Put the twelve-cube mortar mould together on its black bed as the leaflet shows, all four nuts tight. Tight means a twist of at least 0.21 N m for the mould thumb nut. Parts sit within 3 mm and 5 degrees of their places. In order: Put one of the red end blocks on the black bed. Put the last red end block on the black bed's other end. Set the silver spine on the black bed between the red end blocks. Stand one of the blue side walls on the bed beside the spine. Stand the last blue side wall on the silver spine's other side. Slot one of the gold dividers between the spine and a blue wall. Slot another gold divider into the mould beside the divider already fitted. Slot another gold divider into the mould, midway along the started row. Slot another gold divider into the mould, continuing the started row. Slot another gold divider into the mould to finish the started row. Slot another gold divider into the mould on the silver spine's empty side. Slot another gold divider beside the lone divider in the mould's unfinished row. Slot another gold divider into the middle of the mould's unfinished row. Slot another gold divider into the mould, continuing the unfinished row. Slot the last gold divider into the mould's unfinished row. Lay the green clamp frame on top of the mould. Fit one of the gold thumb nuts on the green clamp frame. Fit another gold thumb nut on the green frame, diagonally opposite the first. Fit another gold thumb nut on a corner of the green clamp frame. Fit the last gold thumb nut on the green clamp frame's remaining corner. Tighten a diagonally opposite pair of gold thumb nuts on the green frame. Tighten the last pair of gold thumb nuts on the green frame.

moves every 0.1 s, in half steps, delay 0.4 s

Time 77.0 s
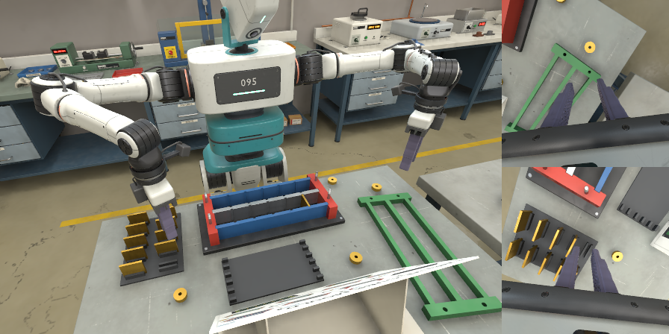C536 R445632363501600500551500414023e385557408 L615623411500600500566500575045e632567483

R465520487499514502500
R483508493
hold
R500500500500500500500
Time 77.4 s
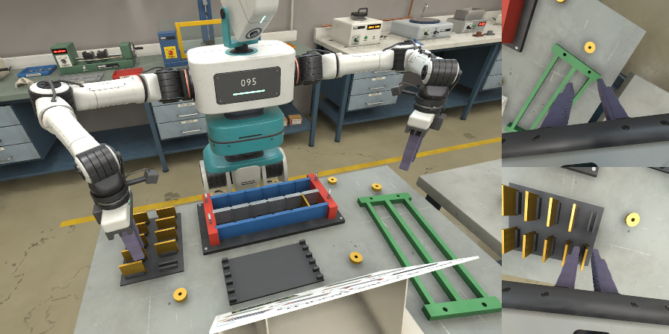C536 R426641355501600500528500404023e379563413 L615623411500600500566500575045e632567483

hold
hold
R501504498
R501510498
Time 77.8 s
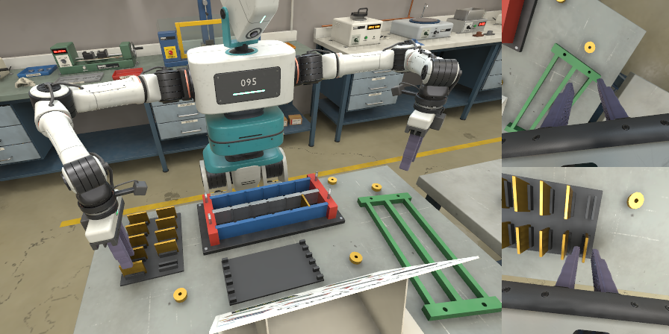C536 R422644353500600500522500402023e379564414 L615623411500600500566500575045e632567483

R500522500
R499530502
R500532500
R500532500
R500524500
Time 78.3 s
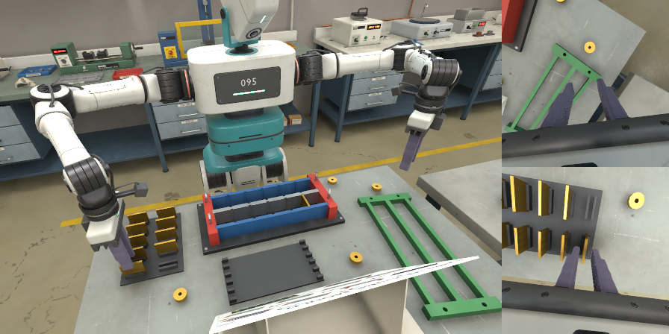C536 R422645353500600500522500402023e379564413 L615623411500600500566500575045e632567483

R500514500
hold
hold
R500500500
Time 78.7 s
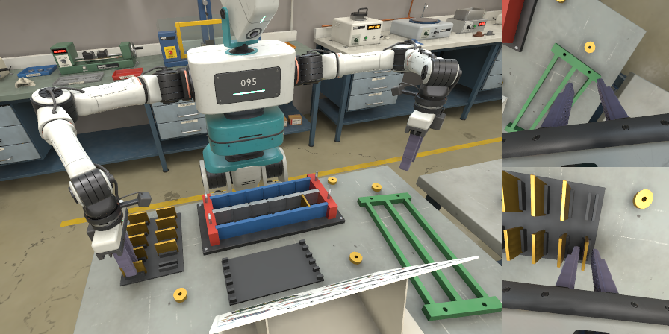C536 R422653353500600500522500402023e379566412 L615623411500600500566500575045e632567483

hold
R500500500500500500477
hold
hold
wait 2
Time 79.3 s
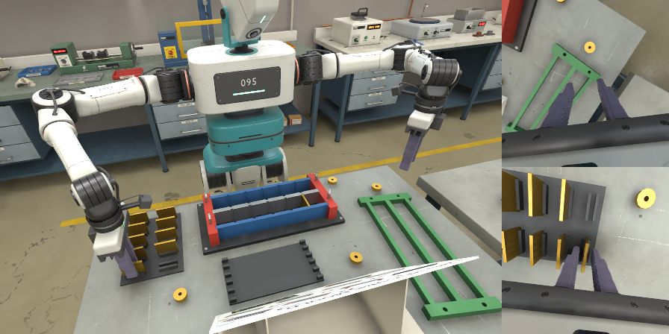C536 R422654353500600500522500402023e379567412 L615623411500600500566500575045e632567483

hold
R500498500
R500490500
R500478500
R503458502
R508440503500496500500e498478506
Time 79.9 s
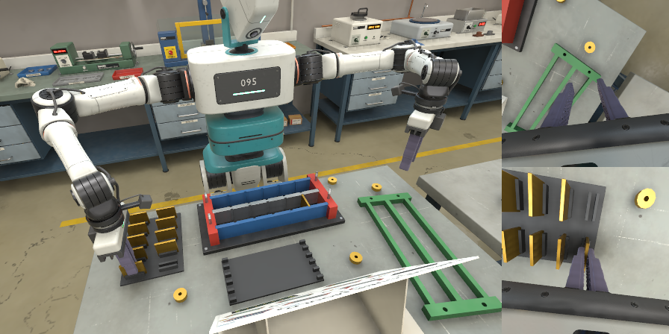C536 R422654353500600500522500402005e379567412 L615623411500600500566500575045e632567483

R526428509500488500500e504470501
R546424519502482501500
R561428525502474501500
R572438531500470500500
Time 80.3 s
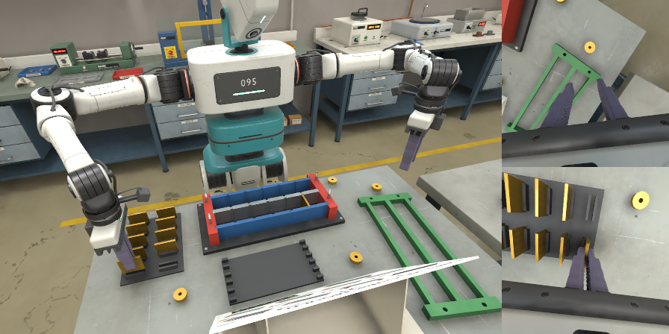C536 R422647353500600500522500403005e379566413 L615623411500600500566500575045e632567483

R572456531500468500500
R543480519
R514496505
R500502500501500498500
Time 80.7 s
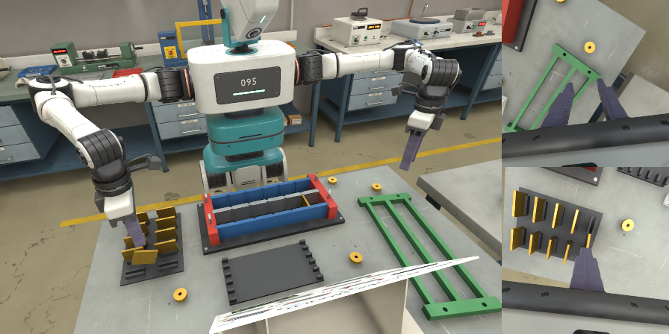C536 R433631358500600500538500408000e381560412 L615624411500600500566500575045e632567483

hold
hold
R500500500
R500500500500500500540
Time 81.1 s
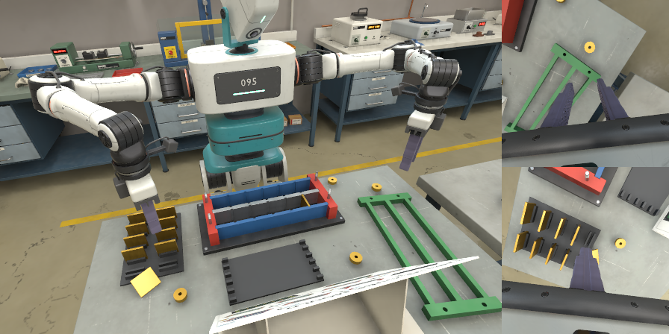C536 R441626361500600500548500412000e384557410 L615623411500600500566500575045e632567483

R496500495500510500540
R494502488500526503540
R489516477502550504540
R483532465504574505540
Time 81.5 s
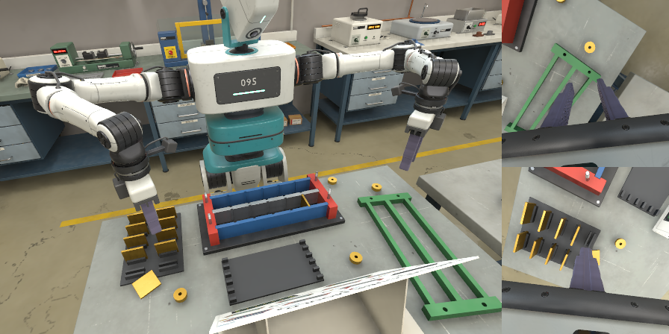C536 R441627361500600500548500413000e384557410 L615623411500600500566500575045e632567483

R481548459504590505539
R481562456504594505500e527514473
R481572456504594505500e530516473
R484574458505592504500
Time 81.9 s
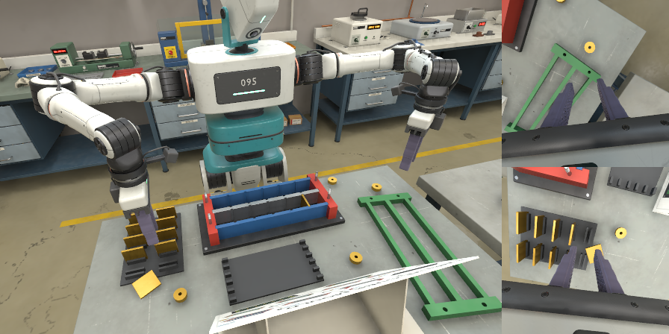C536 R439629357498600501521502402045e385557409 L615623411500600500566500575045e632567483

R485568466503576502500
R489560477502554501500
R495542486500528500500
R499526494500510500500
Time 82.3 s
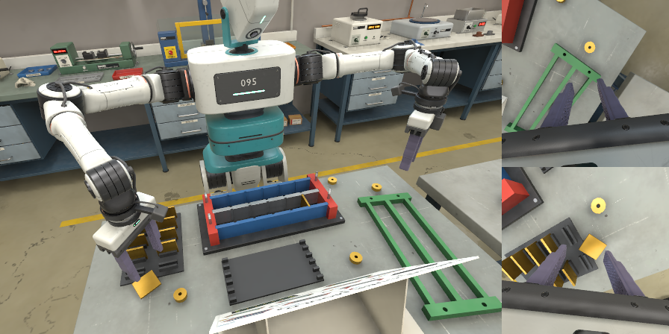C536 R435643348497600508451505413073e391560402 L615624411500600500566500575045e632567483

R501512498
R500504500
hold
hold
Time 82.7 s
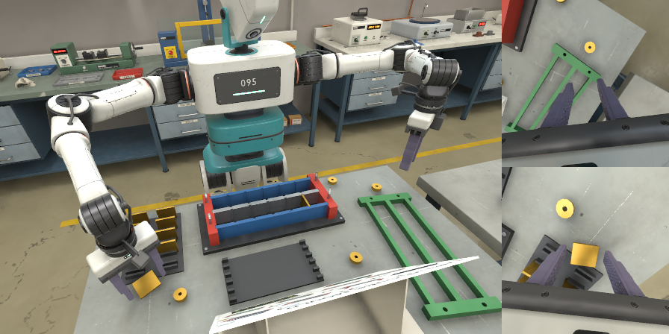C536 R433655343500599511424507435073e396566398 L615623411500600500566500575045e632567483

hold
R500500500
R500504500
R500508500
R502510501
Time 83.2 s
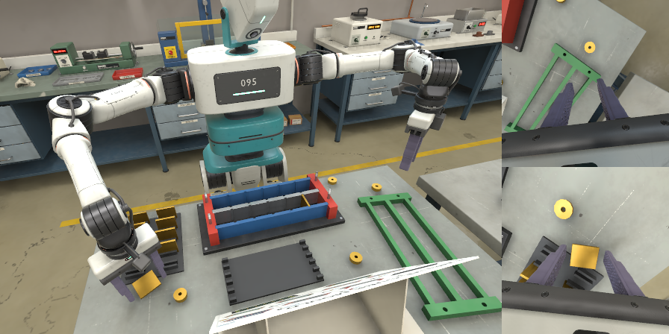C536 R433656343500599511424507436073e396567398 L615623411500600500566500575045e632567483

R502510501
R499510502
R499512502
R500510500
hold
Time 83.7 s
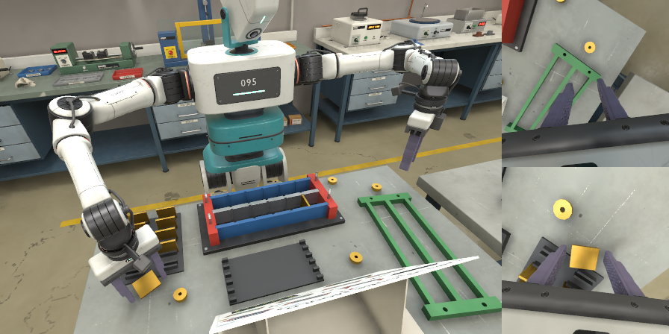C536 R433657343500599510424507436073e396568398 L615623411500600500566500575045e632567483

hold
hold
R500500500499500502460 L500500500500500500477
R500500500499500502460
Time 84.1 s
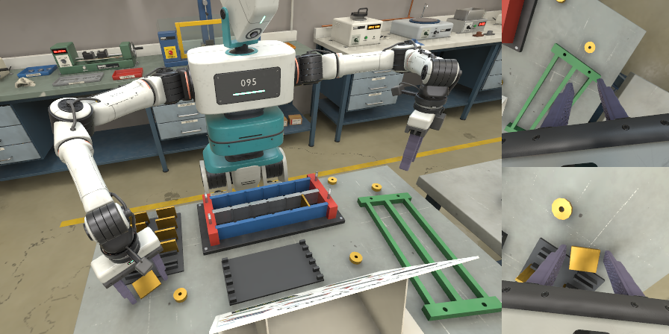C536 R433660344500599511424507436073e396569398 L615623411500600500566500575045e632567483

R500498500500500500460
hold
R500500500500500500460
R500500500500500500460
R500500500500500500490
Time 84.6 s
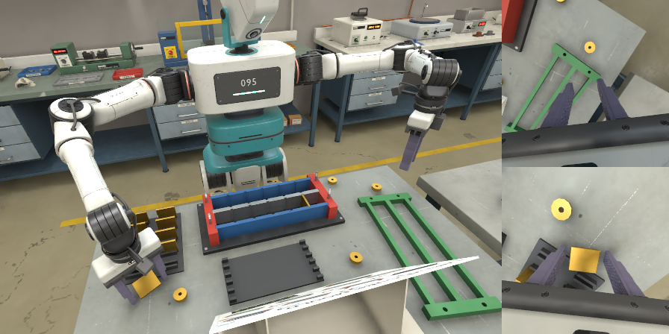C536 R433660344499599510424506435073e397569398 L615623411500600500566500575045e632567483

R500500500500500500490
R500496500500500500490
R500486500
R502466501
R503446502498498499500
R510430510497494498500
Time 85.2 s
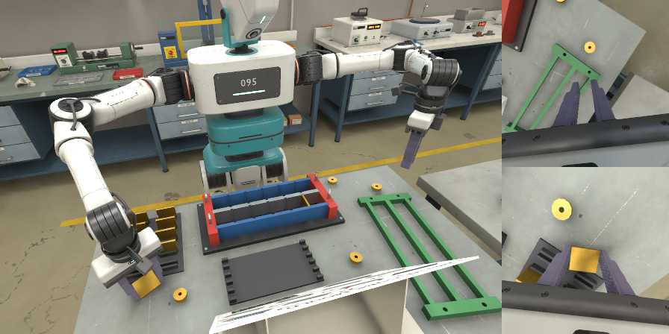C536 R433660344499599510424506435055e396569398 L615623411500600500566500575022e632567483

R527422520494490495500e480460520
R545420533492484491500
R556424542490478487500
R564434548486474485500 L493496500499502502500
